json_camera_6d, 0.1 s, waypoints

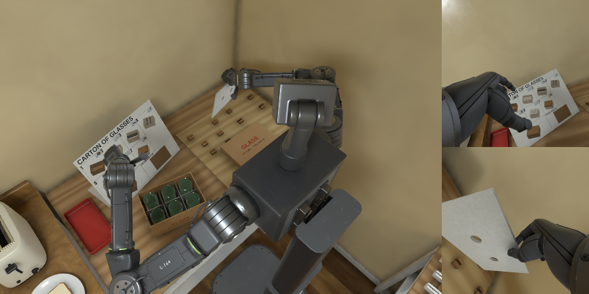R 38 -293 1505, 10 15 98, -76 -62 17, 0, tips 12 34 104, 14 47 105, 5 38 52, -8 35 47, -18 35 43. L -319 33 1092, 10 14 98, 73 66 -17, 45, tips 13 0 104, 13 -78 105, 6 -37 63, -9 -34 56, -18 -33 50. Base. Camera 2173, 0 -59 -81
{"right": {"position": [0.038, -0.293, 1.505], "rotation": [-0.636, 0.770, -0.052, -0.765, -0.621, 0.172], "gripper": 0.000, "thumb": [0.012, 0.034, 0.104], "index": [0.014, 0.047, 0.105], "middle": [0.005, 0.038, 0.052], "ring": [-0.008, 0.035, 0.047], "little": [-0.018, 0.035, 0.043]}, "left": {"position": [-0.319, 0.033, 1.092], "rotation": [0.675, -0.737, 0.035, 0.730, 0.661, -0.172], "gripper": 0.045, "thumb": [0.013, 0.000, 0.104], "index": [0.013, -0.078, 0.105], "middle": [0.006, -0.037, 0.063], "ring": [-0.009, -0.034, 0.056], "little": [-0.018, -0.033, 0.050]}, "base": [0.000, 0.000, 0.000]}

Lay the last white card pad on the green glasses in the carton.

{"right": {"position": [0.018, -0.276, 1.469], "rotation": [-0.590, 0.795, -0.142, -0.807, -0.584, 0.088], "gripper": 0.000, "thumb": [0.015, 0.055, 0.095], "index": [0.018, 0.026, 0.096], "middle": [0.005, 0.038, 0.052], "ring": [-0.008, 0.034, 0.048], "little": [-0.018, 0.035, 0.043]}, "left": {"position": [-0.301, 0.011, 1.098], "rotation": [0.654, -0.754, -0.056, 0.718, 0.643, -0.267], "gripper": 0.045, "thumb": [0.013, 0.000, 0.104], "index": [0.013, -0.078, 0.105], "middle": [0.005, -0.037, 0.063], "ring": [-0.009, -0.033, 0.056], "little": [-0.018, -0.033, 0.049]}, "base": [0.001, 0.000, 0.000]}
